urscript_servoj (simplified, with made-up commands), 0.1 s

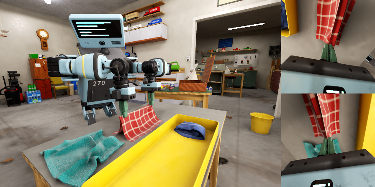R joints 124 16 -92 65 90 -86 -63, 646 -101 105, 5 2 -100, 93 37 5, 2. L joints 120 28 -85 93 83 -92 -4, 560 120 105, 6 1 -100, -93 -36 -6, 2. Torso joints 294. Base. Camera 1165 -348 302, -83 54 -18, 55 84 -2
right: servoj([2.1709, 0.2818, -1.5988, 1.1281, 1.5661, -1.5015, -1.1025])
right: rq_move(250)
left: servoj([2.0944, 0.4880, -1.4872, 1.6222, 1.4504, -1.6117, -0.0697])
left: rq_move(251)
set_torso([0.294])
set_base([0.000, 0.000, 0.0000])

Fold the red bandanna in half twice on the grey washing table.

right: servoj([2.2158, 0.2684, -1.5702, 1.0986, 1.5274, -1.4495, -1.1067])
right: rq_move(248)
left: servoj([2.1774, 0.4866, -1.5041, 1.6078, 1.3943, -1.6196, -0.0867])
left: rq_move(248)
set_base([0.000, 0.000, -0.0003])
